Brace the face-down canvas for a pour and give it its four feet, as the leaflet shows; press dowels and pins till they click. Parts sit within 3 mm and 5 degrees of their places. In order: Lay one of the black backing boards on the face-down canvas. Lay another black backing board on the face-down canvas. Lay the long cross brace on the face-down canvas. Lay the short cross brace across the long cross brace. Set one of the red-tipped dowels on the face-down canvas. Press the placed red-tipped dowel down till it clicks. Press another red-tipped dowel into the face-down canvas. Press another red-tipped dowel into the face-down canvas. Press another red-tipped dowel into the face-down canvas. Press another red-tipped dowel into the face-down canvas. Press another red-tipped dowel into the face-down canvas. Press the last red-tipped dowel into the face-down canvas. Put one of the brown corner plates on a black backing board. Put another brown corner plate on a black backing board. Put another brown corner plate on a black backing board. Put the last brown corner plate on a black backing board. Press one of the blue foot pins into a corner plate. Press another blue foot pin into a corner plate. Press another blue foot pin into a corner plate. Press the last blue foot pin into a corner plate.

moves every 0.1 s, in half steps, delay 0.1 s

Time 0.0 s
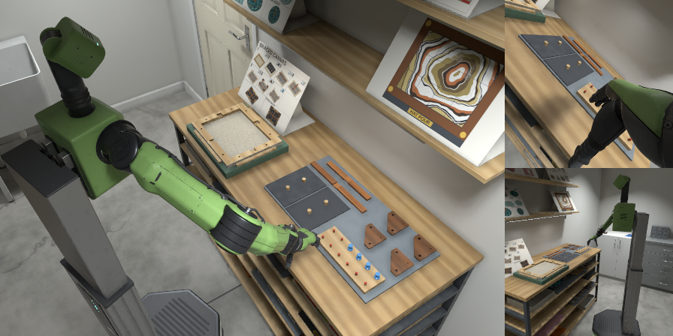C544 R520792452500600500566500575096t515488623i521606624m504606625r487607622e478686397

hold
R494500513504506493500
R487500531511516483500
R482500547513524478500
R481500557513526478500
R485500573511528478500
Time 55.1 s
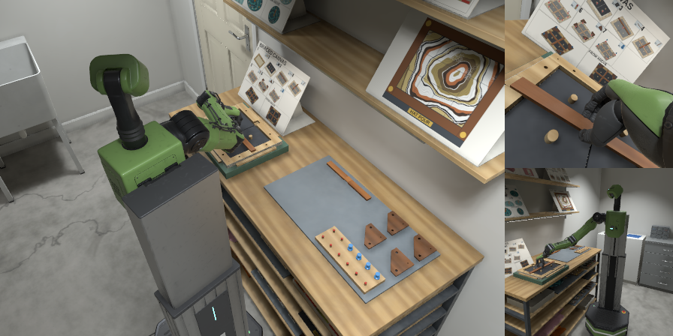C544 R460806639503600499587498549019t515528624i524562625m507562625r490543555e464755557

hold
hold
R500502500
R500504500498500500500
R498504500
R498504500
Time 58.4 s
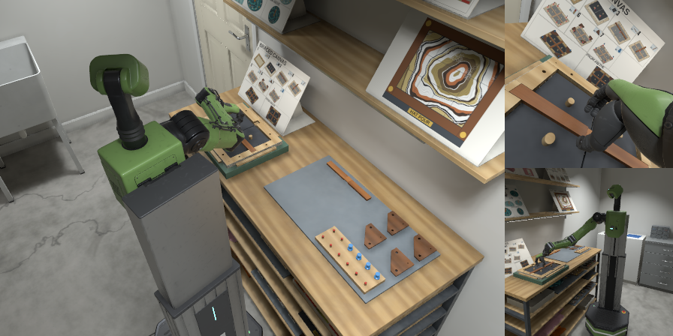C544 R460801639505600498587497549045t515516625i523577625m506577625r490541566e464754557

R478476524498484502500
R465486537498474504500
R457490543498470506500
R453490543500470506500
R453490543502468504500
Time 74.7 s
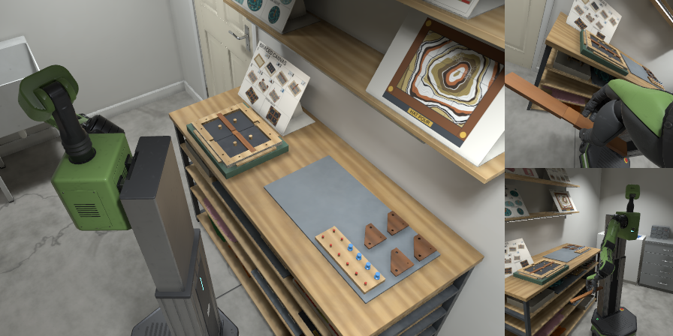C544 R294793607501600499599499515019t515529624i524563626m506564625r490542557e322735555

B508501520
B505501514
R504498502 B502501508
B501501501
B503501495
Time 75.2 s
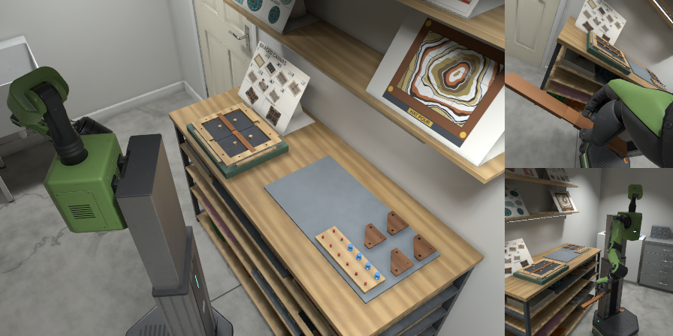C544 R284793602501600499598499519019t515529624i524563626m506564625r490542557e315735552

B507501486
B510501476
R498502501 B513501467
R501500502500502500500 B517500459
B520500451
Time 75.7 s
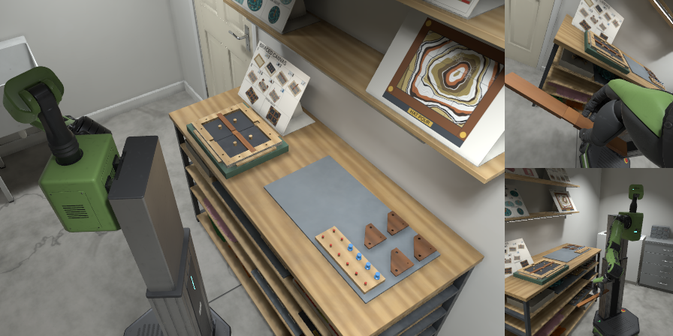C544 R288793608501600499599499514019t515529624i524563626m506564625r490542557e317735556

R501500501 B522500443
B525499436
B528499428
B530498422
B532497417
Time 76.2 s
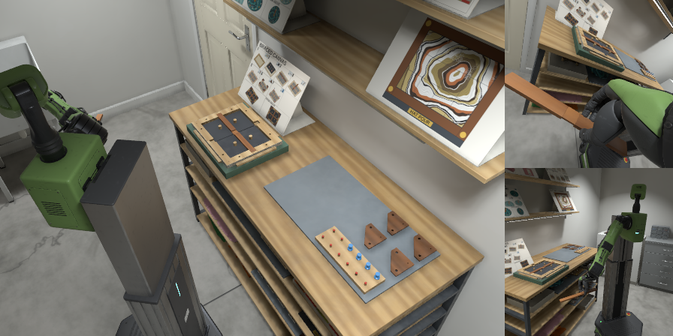C544 R308793626501600499600499492019t515529624i524563626m506564625r490542557e327734571

R502500501 B533497414
B535497414
B536496412
B537496409
B538495410
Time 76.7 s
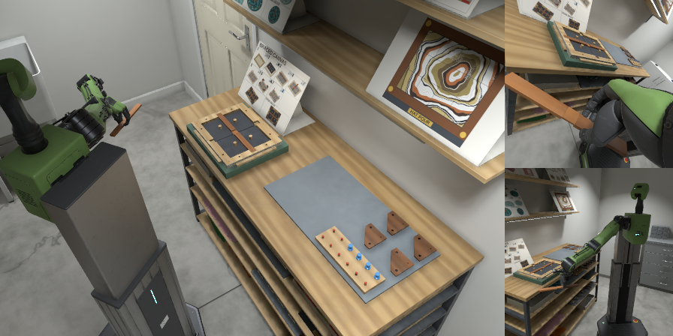C544 R340793642500600499594499466019t515529624i524563626m506564625r490542557e341734583

B538495411
Rt501515496i499491497r500501499 B538495414
B537495417
B537496419
B536496422
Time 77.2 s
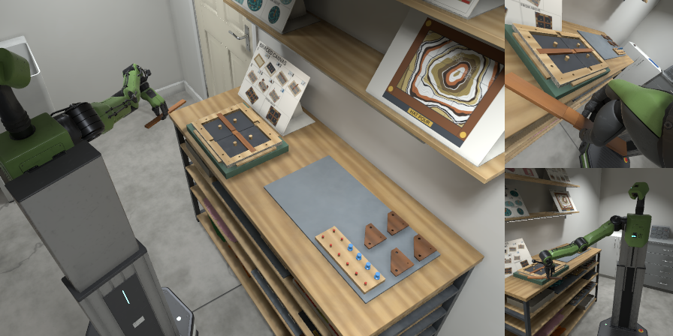C544 R387793649500600499576499435019t515529624i524563625m506563625r490543556e370734594

B534496425
B532496429
B531496436
B529497441
R498498500 B526497446
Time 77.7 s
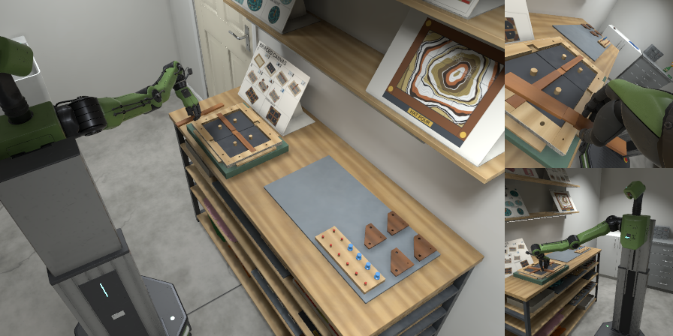C544 R421793644500600499556499417019t515529624i524563625m506563625r490543556e387734595

B523497450
R499498498 B521497456
B518498463
B515498470
B512498475
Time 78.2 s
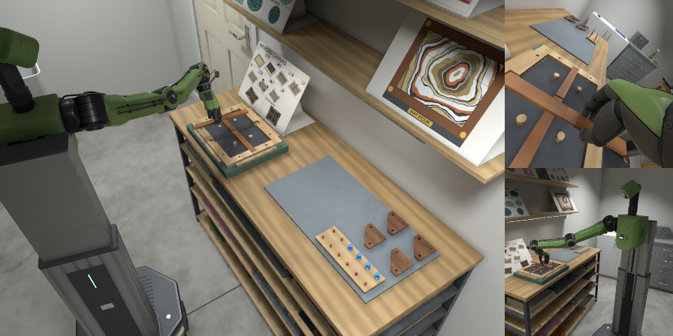C544 R444793635499600499540499408019t515529624i524563625m506563625r490543556e402734594

R497498499 B509498481
B505498488
R497500499
hold
R497498499
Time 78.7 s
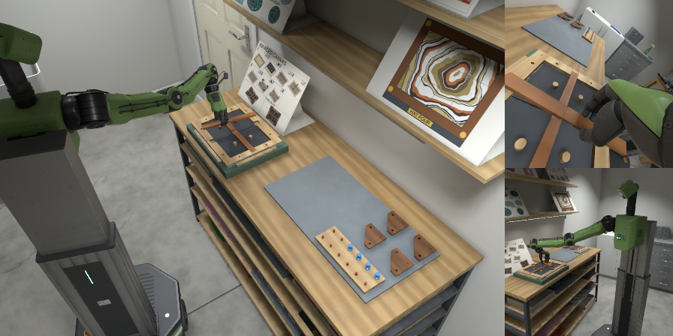C544 R450793633499600499534499406019t515529624i524563625m506563625r490543556e406734593

hold
hold
hold
hold
hold
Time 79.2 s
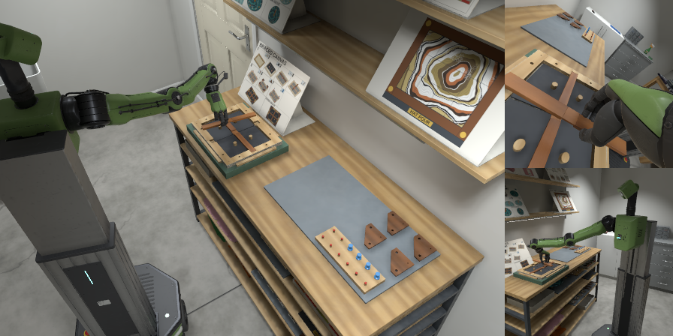C544 R450793632499600499534499406019t515529624i524563625m506563625r490543556e406734593

hold
hold
R518510490498484496500 B500500500
R532522480497472490500
R529536482498476492500
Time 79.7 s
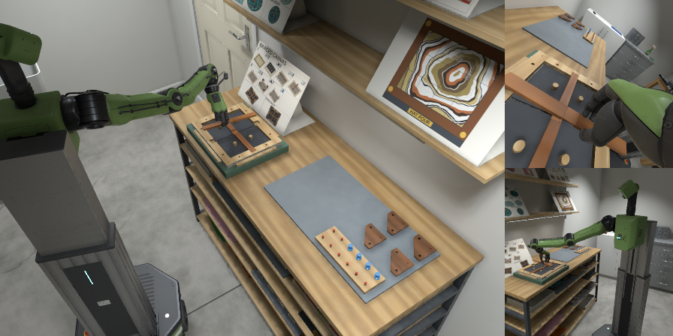C544 R452793631500600498538498408019t515529624i524563625m506563625r490543556e407736591

R517542489501484497500
R505528497t503516496
R500508500
hold
hold
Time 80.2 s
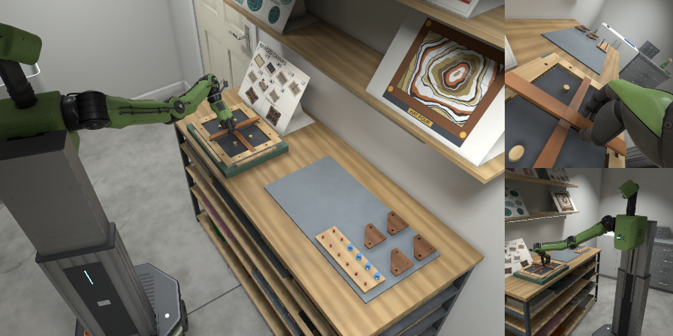C544 R457801628504600498550496413019t516529625i524563625m506563625r490543556e408742586

R500506500
R498514501501498502500
R496516502502500504500
R499514503
R500510500
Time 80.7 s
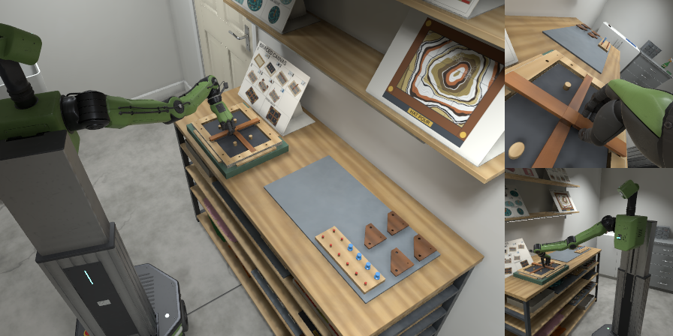C544 R456804628503600499550498413019t516529625i524563625m506563625r490543556e407741587

R499506498t501516495m500494498
R501502497
R503502496
R503502494
R503500494499498498500
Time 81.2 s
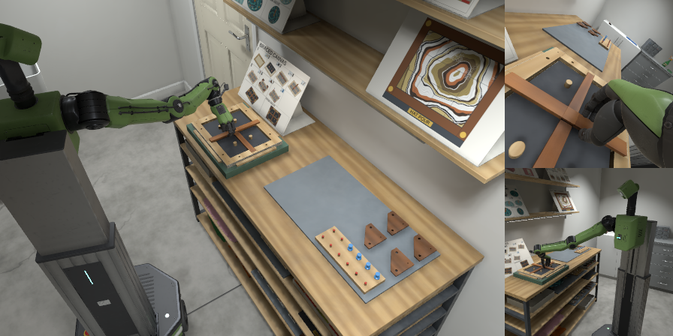C544 R457805628503600499550498413019t515529624i524563625m506563625r490543556e407741587

R501500497
R500500500500500500500
R498500501
R497500504501500502500
R499500503
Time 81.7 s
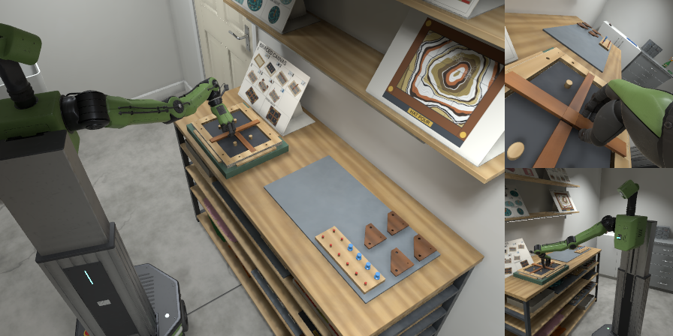C544 R457805628503600499550498414019t515529624i524563625m506563625r490543556e407742587

R500500500
R499502498
hold
hold
R500500500
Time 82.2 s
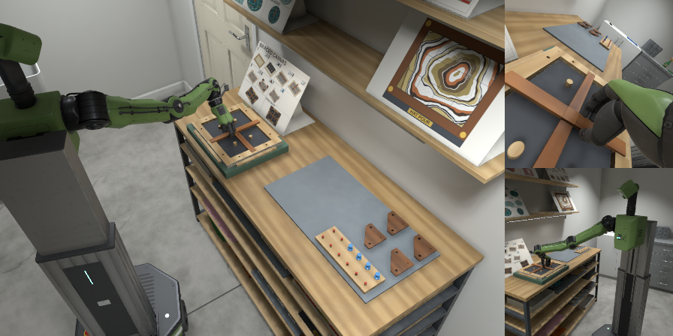C544 R457806628502600499550498414019t515529624i524563625m506563625r490543556e407741587

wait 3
R499500498
R500502500
R501502502
hold
R498500501
R500500500
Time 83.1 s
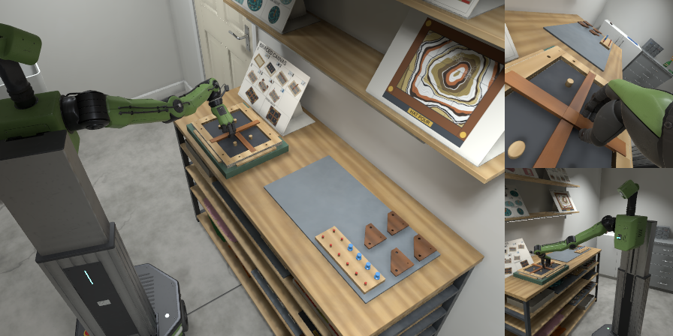C544 R457806628502600500550498414019t515529624i524563625m506563625r490543556e407741587

R501500497
R501502497
R500502500
R498502501
R498502501
R500502500
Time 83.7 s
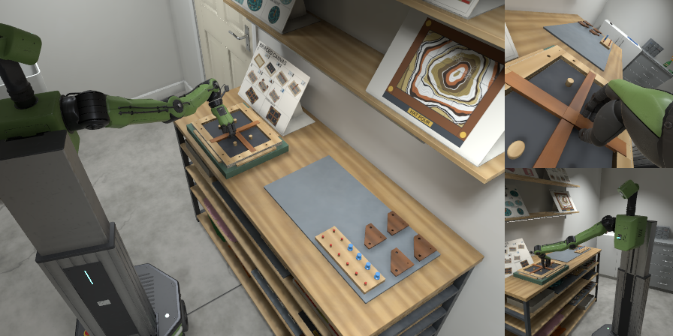C544 R457807628502600500550498414019t515529624i524563625m506563625r490543556e407741588

R500502500500500500500
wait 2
Rt500508498i499496499m500497499
Rt500501500i500499500m500499500
Rt500498500i500502500m500501500
Rt500497500i500503500m500503500
Rt500497500i500504500m500504500
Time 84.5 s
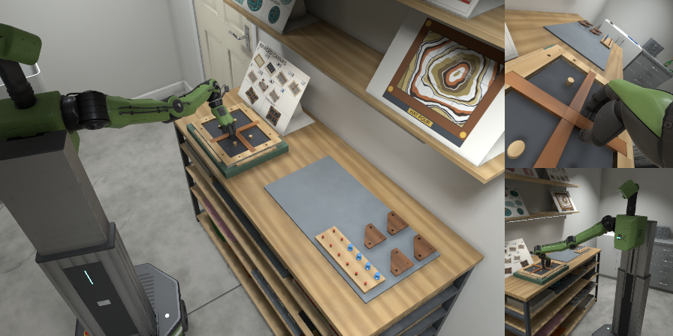C544 R457807628502600500550499414021t515527625i524564625m507564626r490543556e407741588

Rt500493500i500508500m500509500r500499502
Rt500491500i500510500m500511500r500499505
Rr500499505
Ri500505500r500499505
Rr500499505
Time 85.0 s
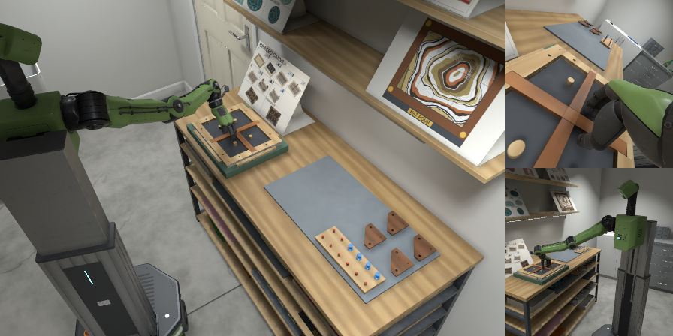C544 R457807628502600500551499414042t515518625i524575625m507576626r490542560e407741588

Rr500499504
Rr500499503
R500494500r500499502
R500488500
R500484500
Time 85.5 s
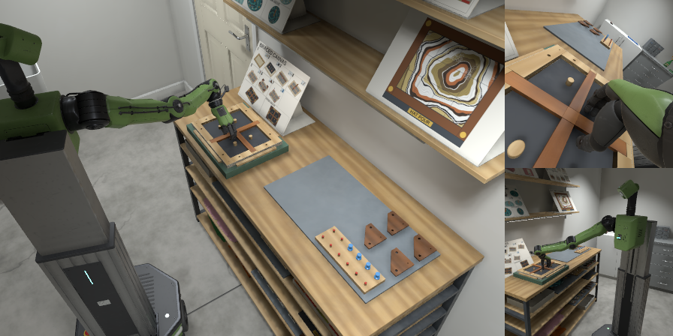C544 R457807628502600499550498414045t515517624i524577625m507577626r490540566e407741587

R500486500498500501500
hold
R500496500
hold
hold
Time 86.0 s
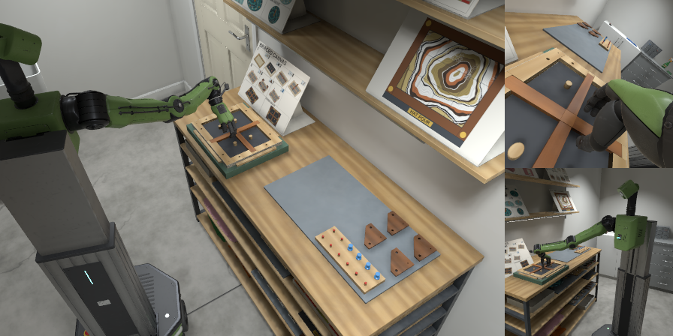C544 R457804628502600498550498414045t515517624i524577625m507577626r490540566e407741587

hold
R498490501499500498500
R500478500
R504468500497494499500
R508464502496486502500
R514472504496476505500
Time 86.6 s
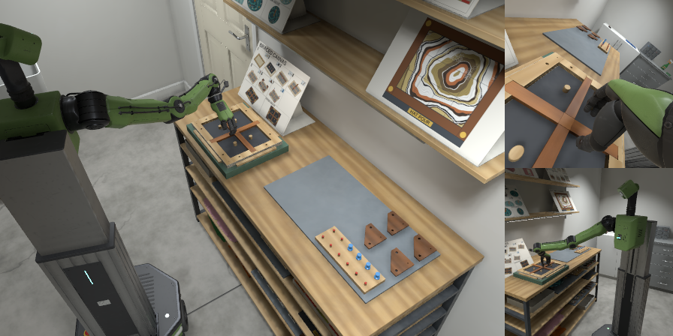C544 R458799628503600497553496416045t515517624i524577625m507577626r490540566e409741585

R521484505496470505500
R522490506496466505500
R520492507494464506500
R518494508494464506500
R518494508495466503500
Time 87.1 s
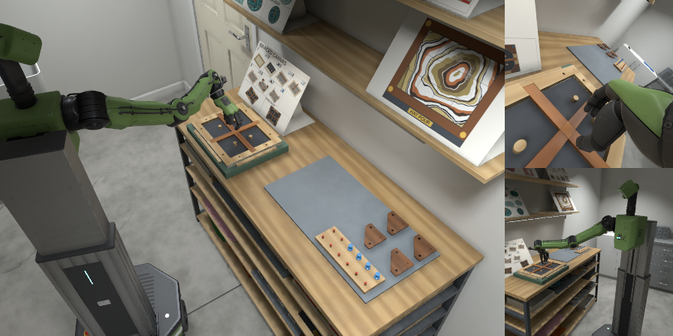C544 R462795629499600493574496433045t515517624i524577625m507577626r490540566e412742582

R516496509495466503500
R515496510495466503500
R513496511494466501500
R513496511494466501500
R513496511493466499500
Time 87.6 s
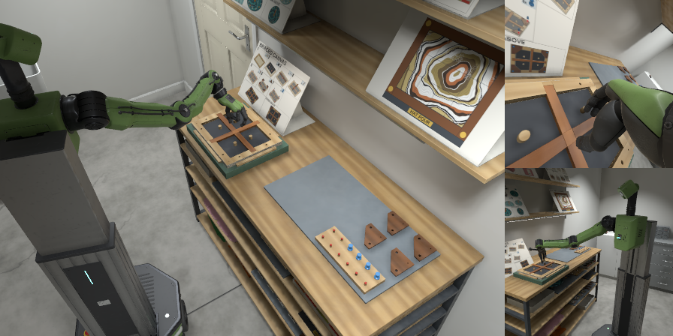C544 R467794632500599486593495464045t515517624i524577625m507577626r490540566e415742578

R512496514493466499500
R509496516493466499500
R509496516493466499500
R510496518492466498500
R510494518492466498500
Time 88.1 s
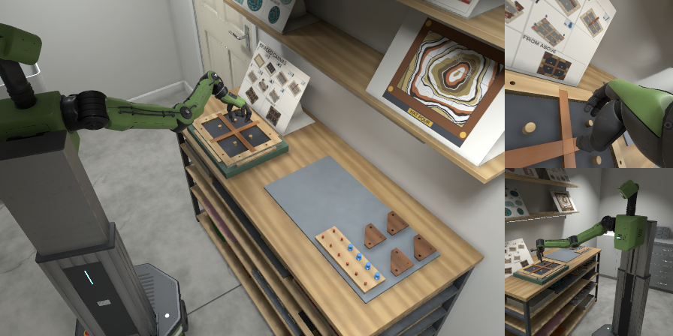C544 R470793635505598480600493493045t515517624i524577625m507577626r490540566e417743576

R507494517492466498500
R505496518492468498500
R503498510495480498500
R500498504
hold
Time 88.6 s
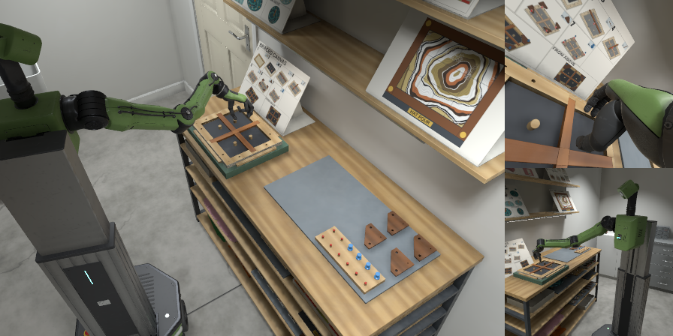C544 R472792639514596475597492522045t515517624i524577625m507577626r490540566e418743574

hold
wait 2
Rt500499500i499502500m500499499
Rt500493501i498509501m499490495
Rt500483501i495519501m498477480
Rt500476499i495523499m499470462
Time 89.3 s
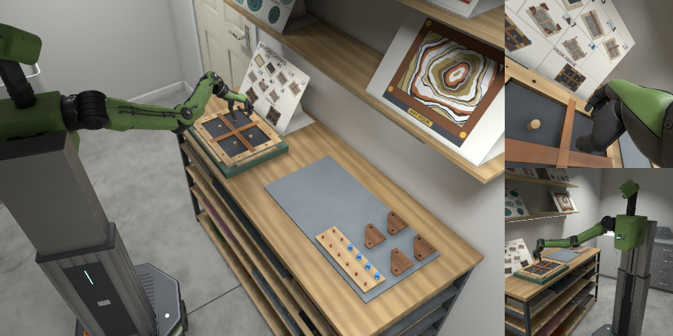C544 R472792639513596476597492522049t515513625i523583626m506571622r490540566e418743574

Rt500478497i494519497m501478458
Ri495510497m501490470
Rt500494499
Rm500500495
Ri500501500
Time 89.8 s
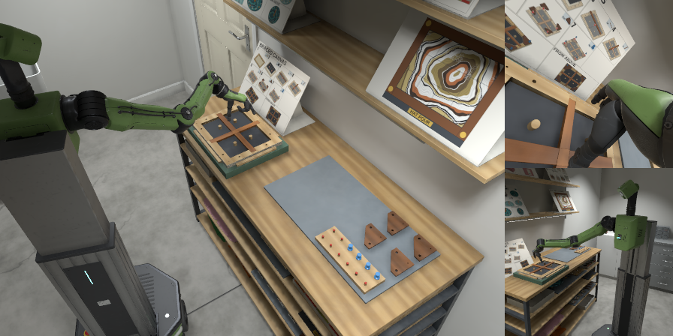C544 R472792639513596476597492522071t515488623i515605624m506543575r490540566e418743574

hold
B494500492
B483500477
R503498494 B471501459
R506496487 B462502444
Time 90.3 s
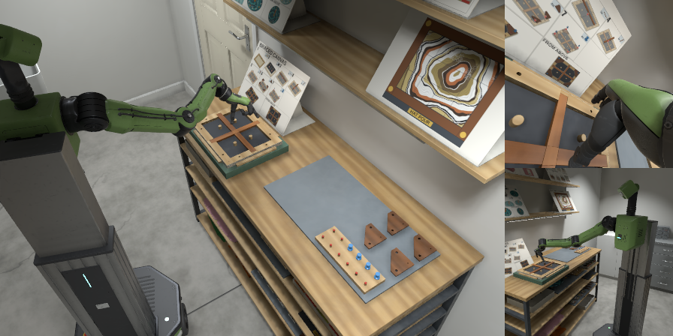C544 R481792624512596474598492516072t515488623i515606624m506544574r490540566e423743561

B456503435
R499498496 B453503434
B454503437
B460502445
B469502457
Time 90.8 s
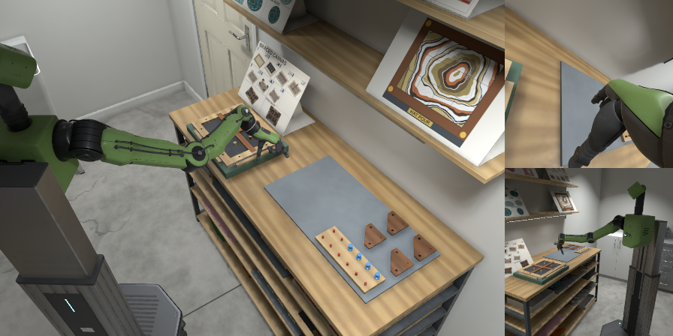C544 R507791557506596473599492492072t515488623i515606624m506544574r490540566e435743512

B480501473
R499502507 B493501489
R496502510 B505500492
B516500481
B525500466
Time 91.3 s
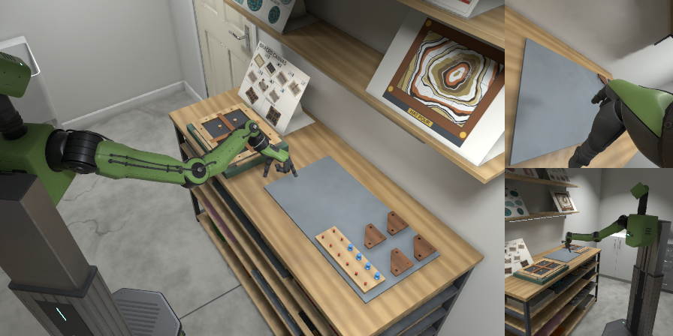C544 R511791542504596473599492486072t515488623i515606624m506544574r490540566e436743501

R503500497 B534499452
R505500497 B541498440
B547498433
R501502503500500500500 B551497430
B553497425
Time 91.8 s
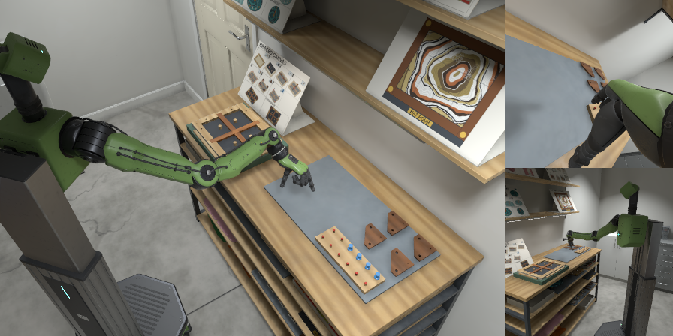C544 R527791523498596472594492466072t515488623i515606624m506544574r490540566e445743498

B552496425
B550497428
B546497435
B541498443
B534498453
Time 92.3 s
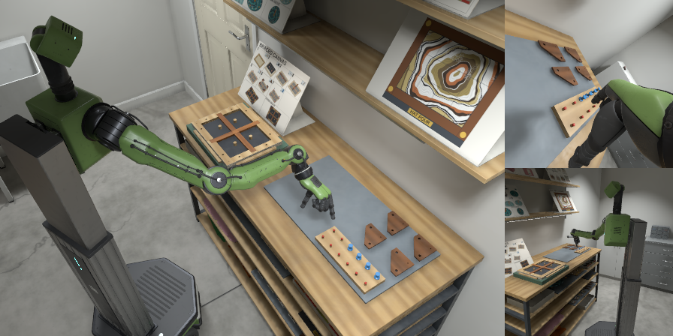C544 R542792490490596474580492441072t515488623i515606624m506544574r490540566e457743489

R498498500 B525499466
R498498500 B515499479
hold
R496496501
hold
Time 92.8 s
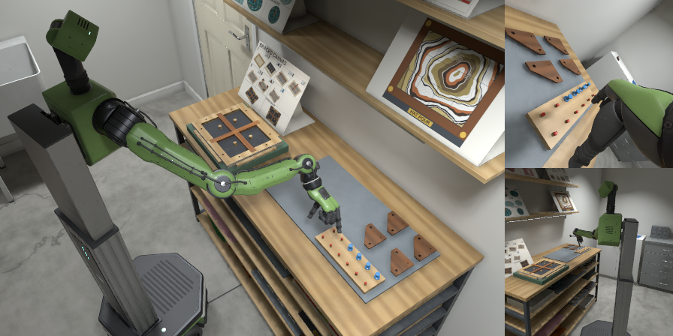C544 R544792482488596475576492435072t515488623i515606624m506544574r490540566e459743487

hold
hold
hold
hold
R498504500t500503501i500499501
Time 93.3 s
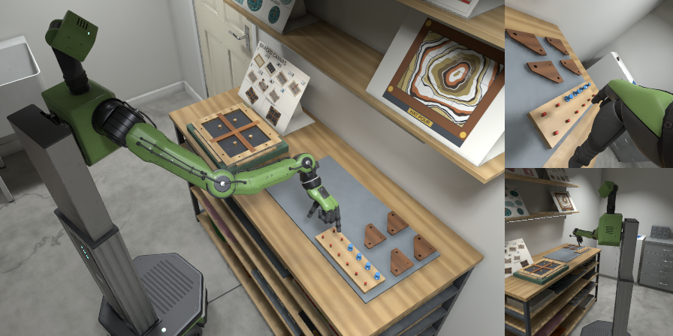C544 R544792482489596475576492435072t515488623i515606624m506544574r490540566e459743487

R498526498500496500500t500513502i500491502
R499552496500490500500t500516501i500489502
R499562496500488500500t500512499i500485497
R497558495502488500500t500508494i500488493
R498548498502488498500t500509488i500488486
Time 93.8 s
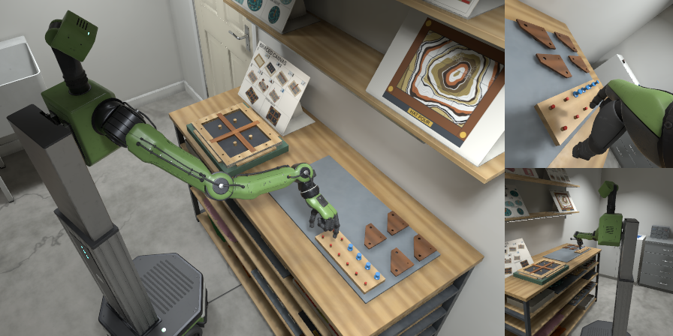C544 R544802481490596475580492441048t515504624i515590624m506544574r490540566e458746487

R498536500500488498500t501511484i501489485
R500520500500492500500t501510487i501489490
Rt501512493i501490496
Rt501510497i501490499
Rt501511499i501495499
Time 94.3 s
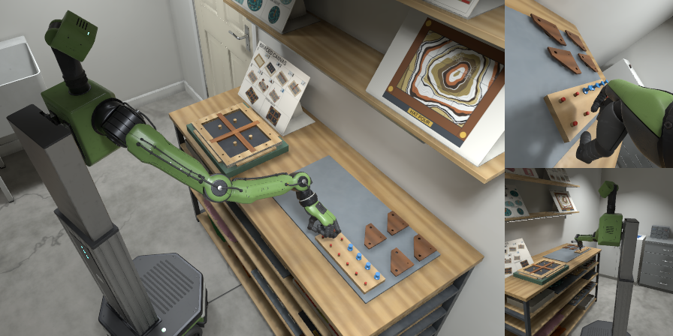C544 R544809481492596474584492446022t517520607i517572608m506544574r490540566e456748487

Ri501495500
Rt500505500i500495500
Rt499494500i500497500
Rt500497499i501494498m500500498r500500498
Rt500501500i500499500m500500501r499500500
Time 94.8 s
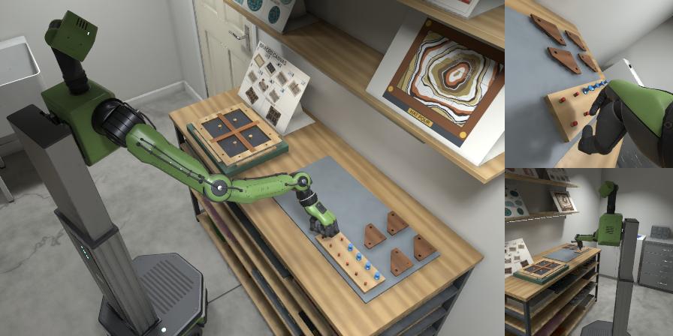C544 R544809481492596474584492446013t517525606i518564607m506544573r490540566e456748488

Rt501503500m500500501r500500501
Rt501504500r500500501
R500504502500496500500t500502499i500497499m500500499
R503512508500490500500i500498499m501500500
R503520510500486500500t500501500i500501500m500500501
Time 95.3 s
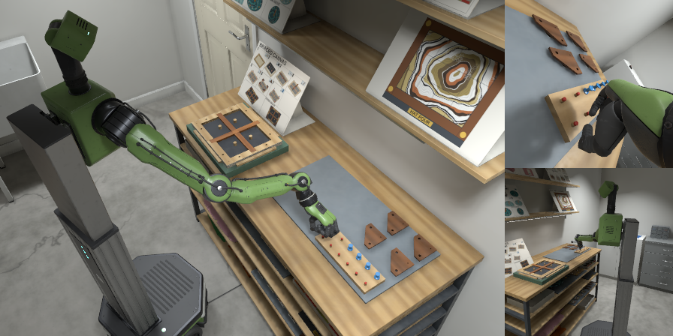C544 R544810481493596474585492448008t518530606i518563607m506543574r490540566e456748487

R501524504500486500500t500500501i500501501m500500501
R500524500500488500500
R500518500500492500500
R500514500500494500500
R500510500500496498500
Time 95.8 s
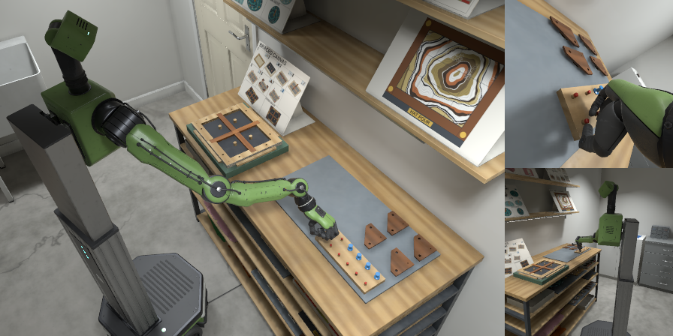C544 R544815482495596473590493457008t517530607i518563608m506543574r490540566e455750488

R500506502500496498500
R500502502500498500500
hold
hold
R502500500
